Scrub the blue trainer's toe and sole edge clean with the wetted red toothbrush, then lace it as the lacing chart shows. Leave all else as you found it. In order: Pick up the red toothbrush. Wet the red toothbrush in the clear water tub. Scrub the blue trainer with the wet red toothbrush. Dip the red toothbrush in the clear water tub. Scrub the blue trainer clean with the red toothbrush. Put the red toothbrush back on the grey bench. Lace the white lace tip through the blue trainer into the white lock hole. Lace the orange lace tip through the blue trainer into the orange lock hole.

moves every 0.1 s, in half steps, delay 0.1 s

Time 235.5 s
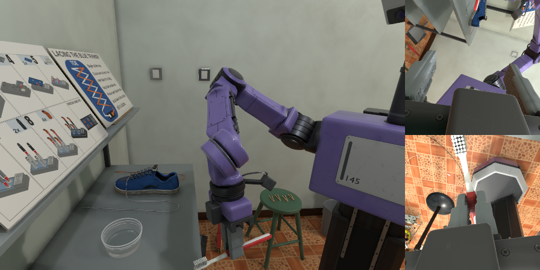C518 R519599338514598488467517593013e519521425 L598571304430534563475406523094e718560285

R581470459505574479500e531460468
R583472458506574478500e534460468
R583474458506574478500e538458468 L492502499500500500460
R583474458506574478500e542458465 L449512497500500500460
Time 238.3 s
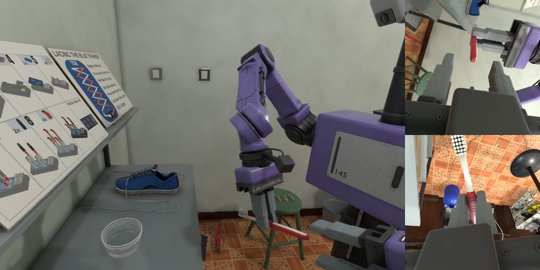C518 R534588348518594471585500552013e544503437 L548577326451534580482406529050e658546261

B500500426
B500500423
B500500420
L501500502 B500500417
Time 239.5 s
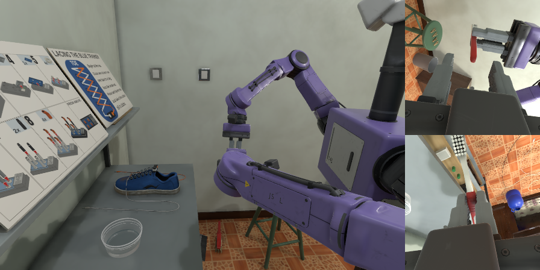C518 R530588429494594466598500482013e595503488 L525577403517534592506406534050e565545281

B500500418
B500500420
B500500423
B500500427
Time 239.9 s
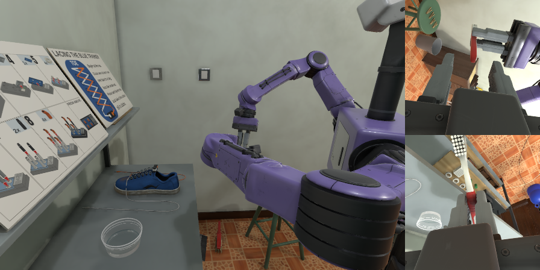C518 R541588454486594468591500459013e619503496 L530577430539534586514406531050e540545302

B500500431
B500500436
B500500441
R499500498 L499500498 B500500446
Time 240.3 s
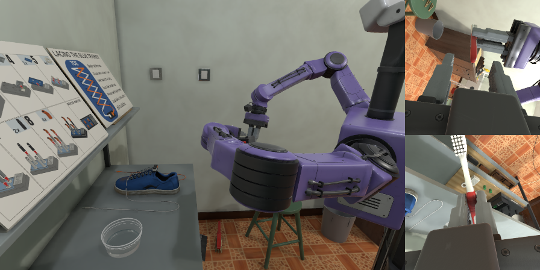C518 R555588471480594472581500442013e640503497 L539577450555534576520406528050e523545324

B500500451
B500500457
B500500463
B500500469
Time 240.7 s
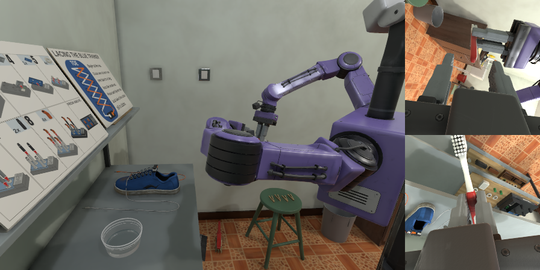C518 R566588482476594475572500431013e655503496 L548577463565534568523406525050e513545341

L500500497 B500500475
R499500498 B500500482
L498500497 B500500489
hold
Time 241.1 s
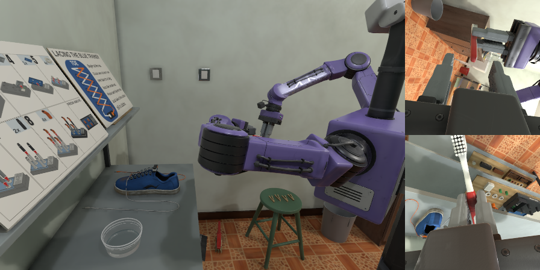C518 R572588487475594477568500426013e663503494 L553577469569534563525406523050e510546351

B505500499
R499500498 B514500501
B524500501
B533500500
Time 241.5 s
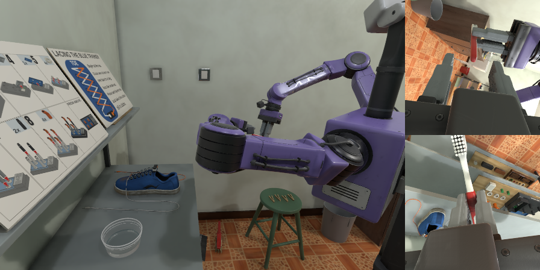C518 R570587489474594477567500426013e662503495 L551576471569534563525406523050e508546353

B542500500
B550500500
B556500500
B562500499
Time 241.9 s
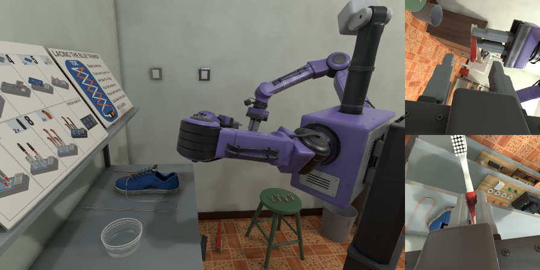C518 R558588503475594477567500426013e651503508 L538577486570534563525406523050e497546366

B566500500
B569500500
B571500500
B571500499
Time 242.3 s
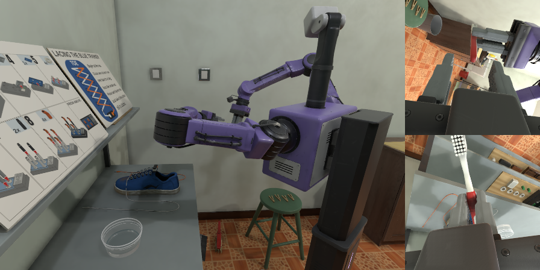C518 R540588525475594477567500426013e633503529 L520577508570534563525406523050e479546387

B569500499
B566500499
B562500500
B557500500
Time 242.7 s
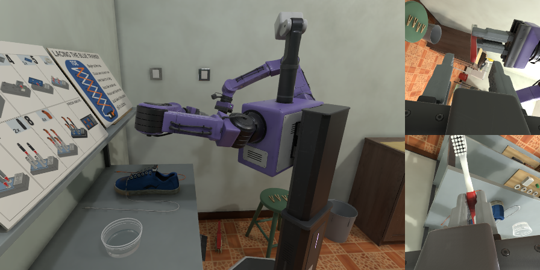C518 R521588548475594477567500426013e614503552 L501577530570534563525406523050e460546410

B550500500
B542500499
B533500500
B523500500
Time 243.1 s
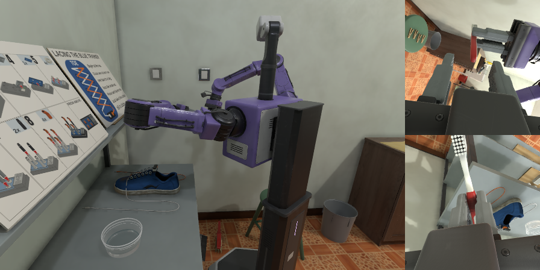C518 R508588563475594477567499426013e601503568 L488577546570534563525406523050e446546426

B513500500
B505500501
B501500507
B499500518
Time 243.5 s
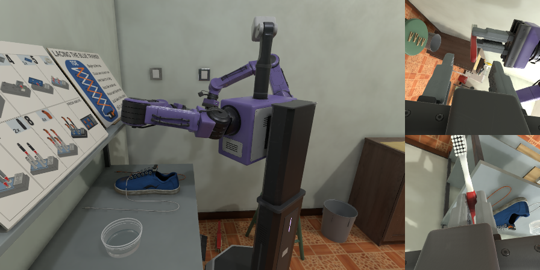C518 R505588567475594477567500426013e596503573 L485577549570534563525406523050e442546432

B499500530
B500500540
R496500498 L498500497 B500500548
B500500556
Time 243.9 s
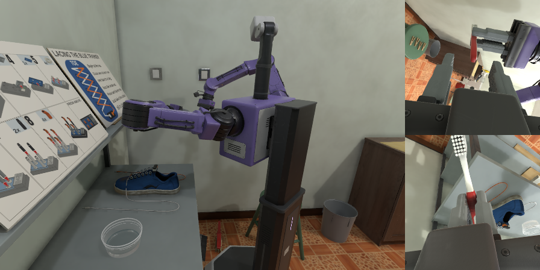C518 R497588560477594474574500432013e589503575 L479577541564534569523406525050e446546422

L500498497 B500500564
R500498497 B500500571
B500500576
L499500498 B500500579
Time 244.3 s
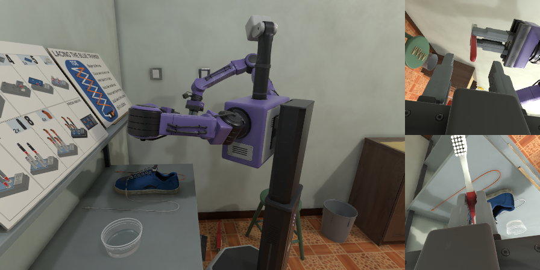C518 R481588544482594470585500448013e570503576 L468577522549534580518406529050e457546400

B500500581
B500500582
B500500582
B500500580
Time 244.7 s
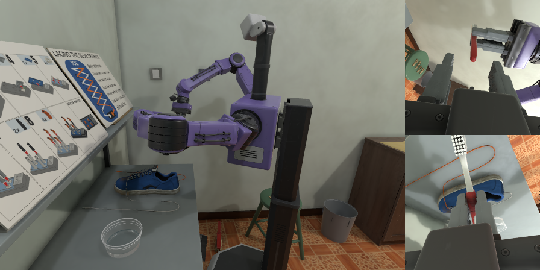C518 R467588521490594467595500470013e546503573 L459577496529534590510406533050e478546375

B500500576
B500500571
B500500565
B500500558
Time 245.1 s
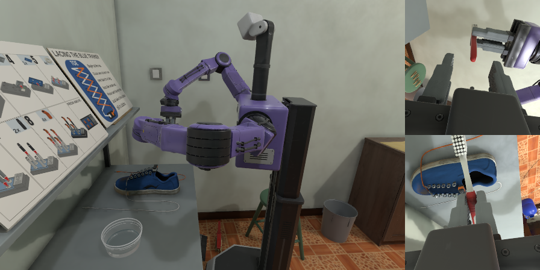C518 R460588497497594466600500491013e524503565 L457577471508534594503406534050e503546357

R501500502 B500500550
B500500541
L500500503 B500500530
R500500503 B500500520
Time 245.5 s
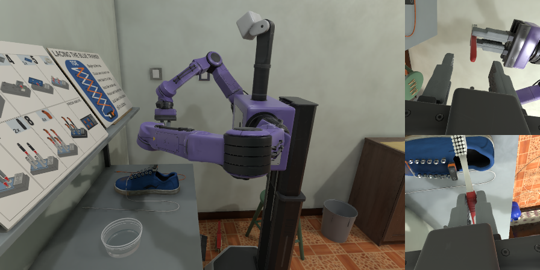C518 R458588482502594466600500505013e511503557 L459577455495534594498406534050e521546348

hold
R501500504 L501500504
hold
hold
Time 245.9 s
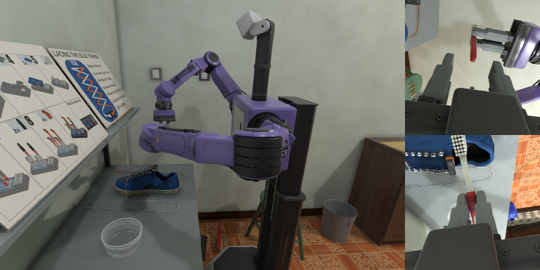C518 R457588479503594466600500508013e508503555 L459577453493534594497406534050e526546347

hold
hold
L497506524497500500484
L496512550494500499500
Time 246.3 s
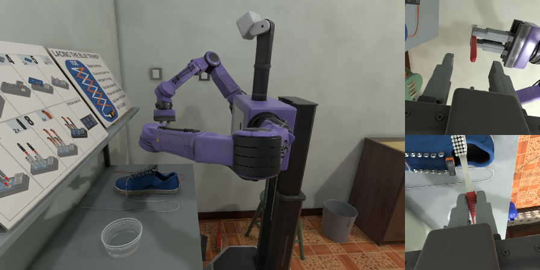C518 R457588479503594466600500507013e508503556 L459577453493534594497406534050e525546347

L496520567494500499500
L496522570
L497524564
L496524560
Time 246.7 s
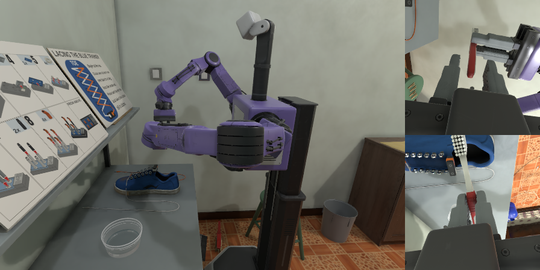C518 R457588480503594466600500507013e508503556 L459580464494537593497407537034e518543351

L496522552
L497518544
L498512528
hold
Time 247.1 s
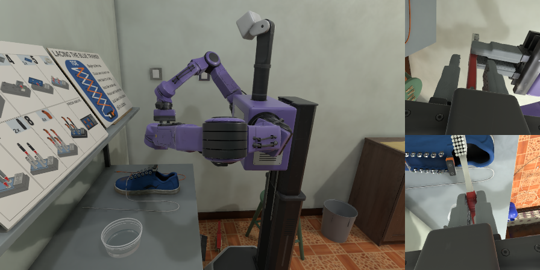C518 R457588480503594466600500507013e508503556 L458584473494537593497407537034e511543356

hold
hold
L500498500498500501466
hold
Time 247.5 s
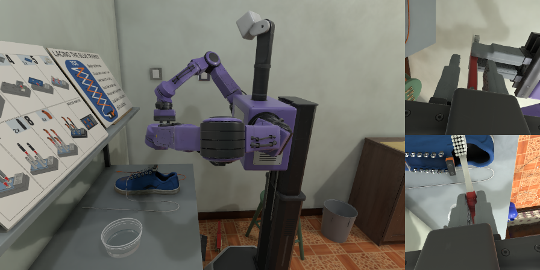C518 R457588479503594466600500507013e508503556 L458584474493537593497407537034e510543357

hold
L500502500
hold
hold
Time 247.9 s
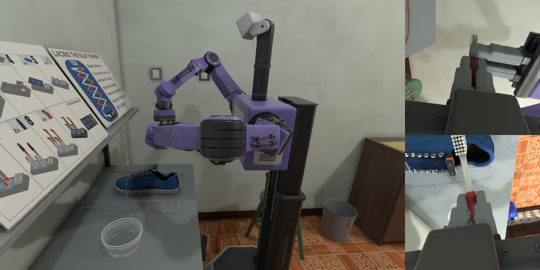C518 R457588480503594465600500507012e508503556 L458584474493537593497407537009e510542357

R500498500500500500528
hold
hold
hold
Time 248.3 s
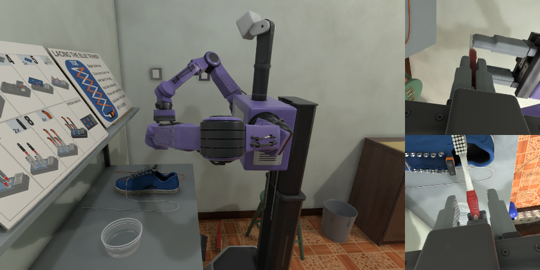C518 R457588479503594465600500507040e508503556 L458584474493537593497407537009e510542358

R500492503
R500476510
R500462514 L503500473497500500500
R500454517 L507500424493498500500
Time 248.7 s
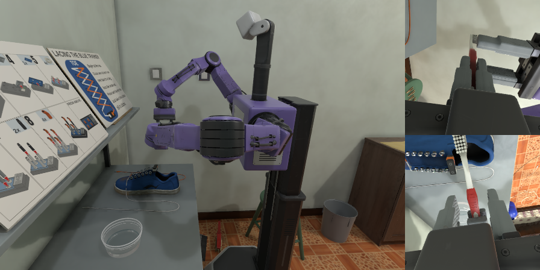C518 R457586480503594465600500507040e509503556 L458584474493537592497407537009e510542358

R500460514 L511500379488498501500
L513502353484498502500e601510438
R503494498505488504540 L512506351478498501500
R503512490510466510540 L505512356471498501500
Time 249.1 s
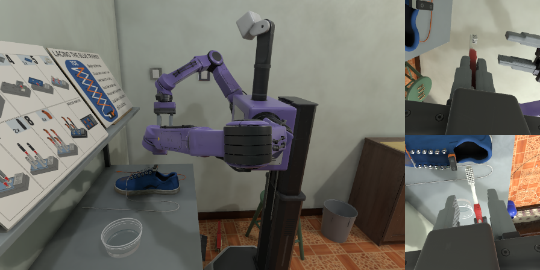C518 R457580483503594465600500508046e512501558 L460584454491543590498410543009e521542350

R503522488515446514532e473510480 L498514364462498502500
R504528485517436517500e468514476 L496516367456496504500
R504528482518432519500e469514473 L496514370451494503500
R506530481518432519500 L496512375446494504500
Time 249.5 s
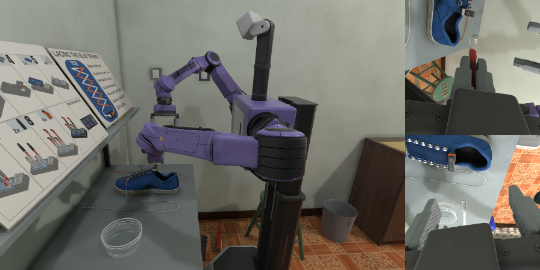C518 R458583480504597474593506537094e508503555 L460587431489561579498421561009e535544343

R506534481518432519500 L498510381439492504500
R504542482518432519500 L500510390433492506500
R503552483518432519500e471516467 L500514397427490508500e512490499
R503560483518432519500e468520466 L499518402423490509500
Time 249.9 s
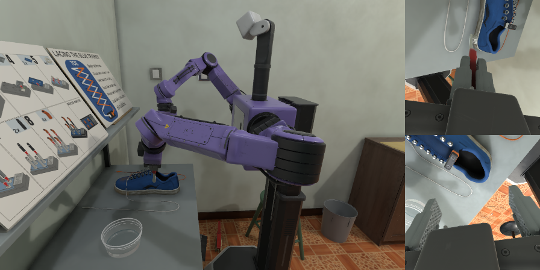C518 R459589477501599486569509572094e504505550 L460589411483583553497446584009e542545342

R503566480517432517500e468522466 L500522407419490511500
R503572480517432517500e470522462 L500526414417490511500
R503574480518432519500e471524459 L501524433428490510500
R502574482517434520500 L500514458453494507500
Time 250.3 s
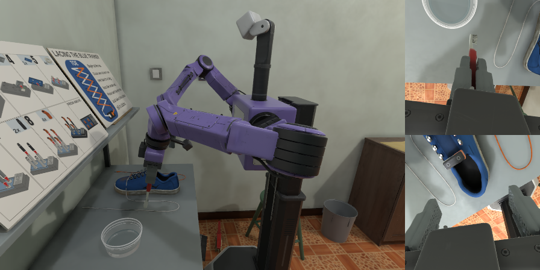C518 R459601474494600496534506594094e498508544 L460593396476597510494488599009e542542342

R501560484514446517500
R500538490507466510500
hold
hold
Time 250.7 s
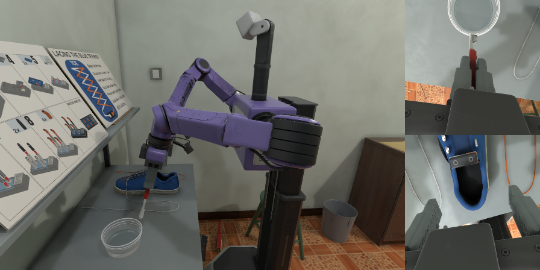C518 R459610471486599501505500600094e495512537 L460594392474597496492502600009e540538344

hold
R500534497502500506500 L469522491
R500566490501500512500e488514459 L438546478
R501586487502498513500e485520449 L417564471
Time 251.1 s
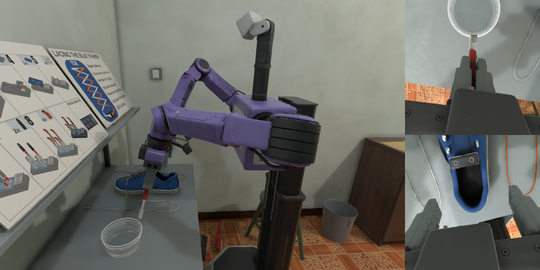C518 R460613471484599501504500600094e494512537 L457595392474597495492503600009e540538344

R499582488499498513500e487520451 L420570471
R499570496500498510500e493516456 L442568480501500502500
R502560499500500510500e494514460 L465566488
R501552502500500510500 L484566494
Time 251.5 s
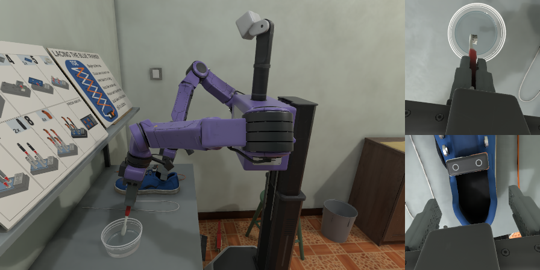C518 R459627470478598501503500600094e492515528 L445607387475597496492502600009e530535348

R500550500500500510500 L492562496
R500552500499500508500 L497546490
R497548500499500508500 L501524484
R498534501 L502508503
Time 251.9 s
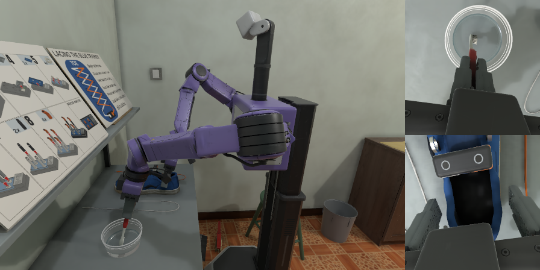C518 R459636470473596501504500600094e491518521 L444617386475597496492502600009e527537348

R500516500500500503460 L501502526
R501504502501500502460 L499500523
R501500502500500500460 L498494504
R500500500500500500490 L500470490e514504492
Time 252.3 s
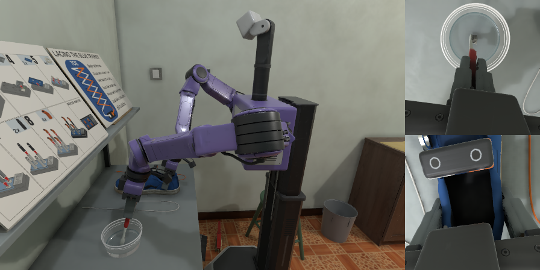C518 R459639470471596501504500600072e492519517 L444617388474597496492502600009e525537349

R500500500500500500490 L502442489e520496493
R500500500500500500490 L504416495e522486496
R500500500 L504408502e522478499
L502432503e513484501
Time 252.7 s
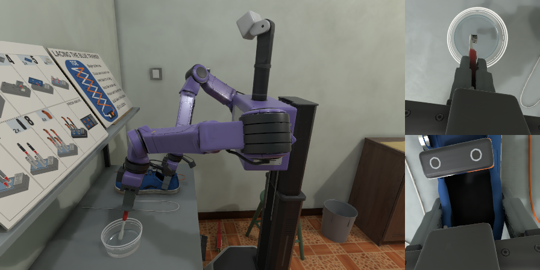C518 R459639470471596501504500600072e492519517 L444608387474597496492502600009e529536348

L501464502
hold
L500498500
hold
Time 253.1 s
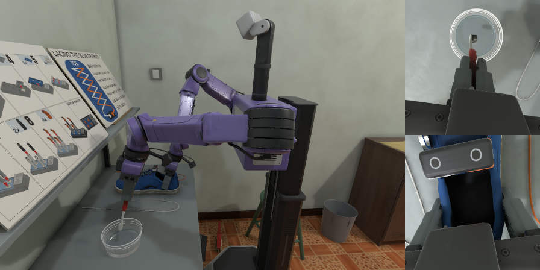C518 R459639470471596501504500600072e492519517 L444601387475597496492502600009e530534348

hold
hold
hold
R515500507500498500500e503494505 L522464531502498499500
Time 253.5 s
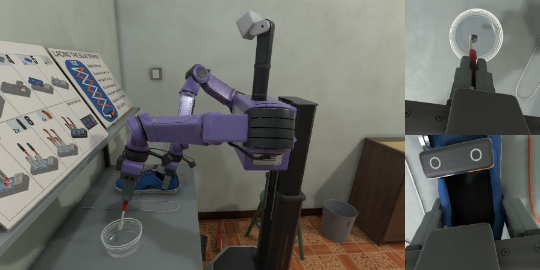C518 R459639470471596501504500600072e492519517 L444601387474597496492502600009e530534348

R529500516500496500500e508486504 L547434562505496497500
R544500523500494500500e513480505 L570430590509494496500
R549500527500494500500 L582454604513494493500
R549500527500494500500 L587492610514494492500
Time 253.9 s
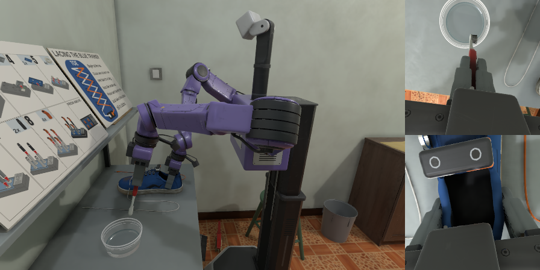C518 R464639472470595500501500600072e493517518 L452592397476597499489499599009e532531349

R545500525502494499500 L588520612515492490500
R545500525502494499500 L592538614513492491500e486478515
R546500523502494499500 L589540611513494493500
R547500525502492499500 L567528580
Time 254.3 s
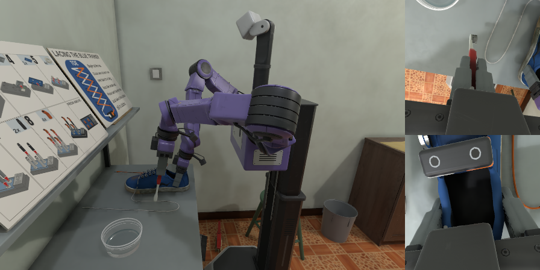C518 R471639476470595499497500600072e496513517 L466595416480598505485492599009e532526351

R549500527502492499500e510484507 L536514543
R547500525500492500500e509486509 L513504515503500498500
R544500523500494497500
R530500515
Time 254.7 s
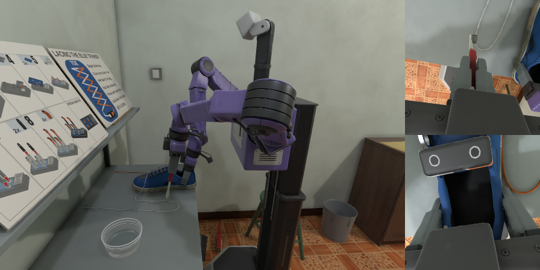C518 R479639480470595497492500600072e499511517 L473598424481598507484489598009e530524353

R517502510
hold
R504502502500500500522
hold
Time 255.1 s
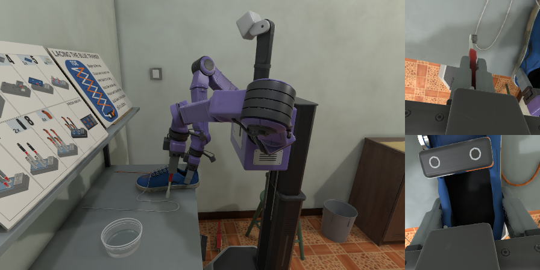C518 R482639482471596497491500600072e499510518 L473598424481598508484489598009e530524353

hold
R500500500
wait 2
R500494500
R500462500501500494500e519474526
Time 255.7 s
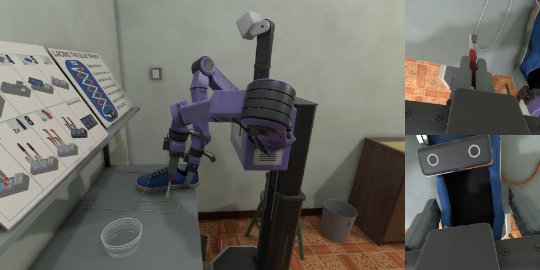C518 R482639482470596497491500600094e499510518 L473598424481598508484489598009e530524353

R503426500502500489500e527458565
R504400502501500484500e526458602
R506392501502500482500e519470619
R506390501500500480500e516484619
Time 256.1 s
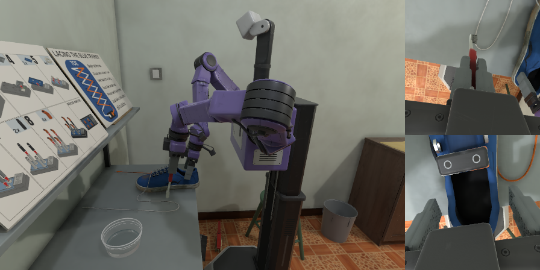C518 R482629482475597498491500600094e503504527 L473598424481598508484489598009e530524353

R503394500503496480476e516494604 L500500500
R494422499507474485500e501510580
R484452499510450490500e482526554
R476478497513432493500e469536539
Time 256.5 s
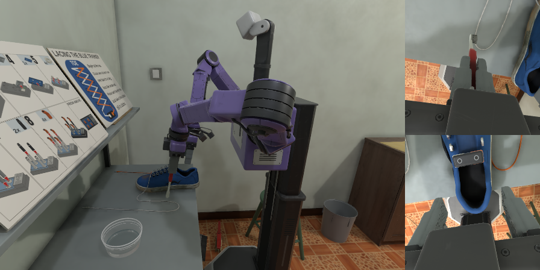C518 R483612482485599498487500599070e505502545 L473598424481598508484489598009e530524353

R470486499514426495500e467538529
R469490498513424498500e469538525
R470490499512422496500e470538524
R472490498510422497500e471540521
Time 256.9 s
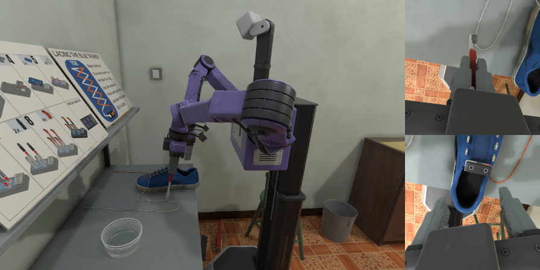C518 R478608482488599500448494585070e500509551 L473598424481598508484489598009e530524353

R472492498509422496500e472540520
R472492498508424494500e473540517
R472494498508424494500e473540514
R470496497507424493500e475542513
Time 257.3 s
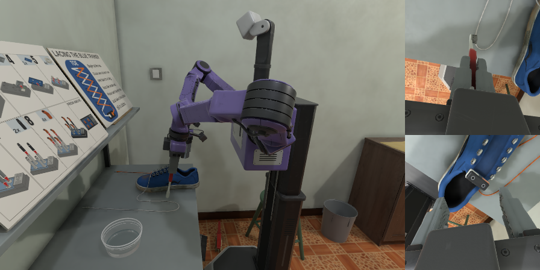C518 R473607481491600501415492553070e495515555 L473598424481598508484489598009e530524353

R470498497507422493500e475542510
R472500498506422491500e476544507
R472500498504422492500e477542506
R472502498503424490500e479542505
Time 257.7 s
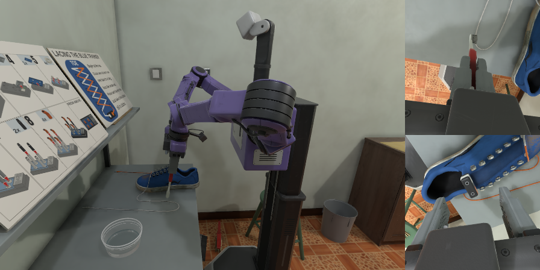C518 R468606481495600502401495509070e491523556 L473598424481598508484489598009e530524353

R473504497501422492500e480542502
R473506497501422492500e478544501
R473506497500422490500e480544500
R472508498500424490500e480544497
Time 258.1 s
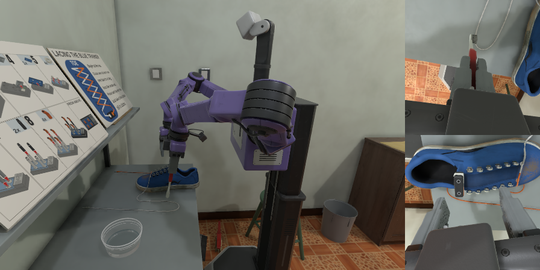C518 R464607480500600502407501464070e487530557 L473598424481598508484489598009e530524353

R472512498499424488500e481546494
R473512497497424490500e483546493
R473514497495422489500
R473514497493424487500
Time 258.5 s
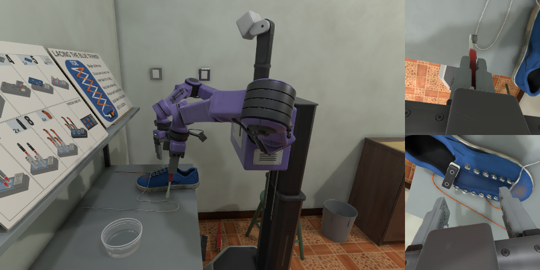C518 R459609480506600503432506427070e484538556 L473598424481598508484489598009e530524353

R473516497493424487500
R473516497491424487500
R473518497489424488500e487548485
R473518497489424488500e487550482
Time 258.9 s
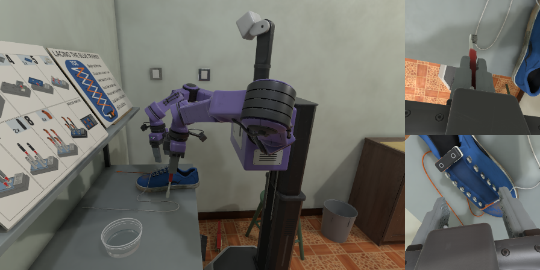C518 R454611479513599503472506404070e481545554 L473598424481598508484489598009e530524353

R474518499489428488500e489548481
R483512500491448491500
hold
hold
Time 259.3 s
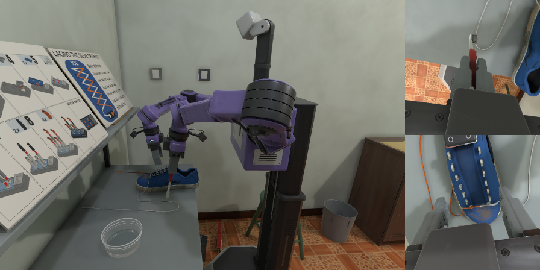C518 R450614479519598503513500401070e479552551 L473598424481598508484489598009e530524353

hold
hold
hold
R495528496501500502496
